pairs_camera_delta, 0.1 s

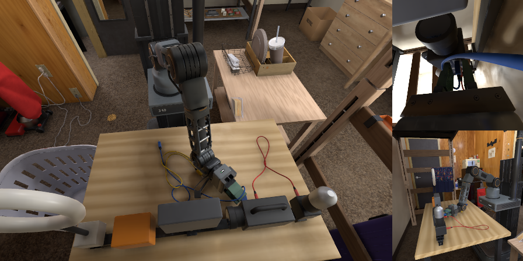R 141 216 590, 62 63 -47, 0 60 80, 22. Base. Camera 667, 0 -60 -80

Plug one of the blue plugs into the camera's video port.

position x=-5 y=-2 z=+1 grip=+1 | base forward=+0 left=+0 turn_left=+0.0
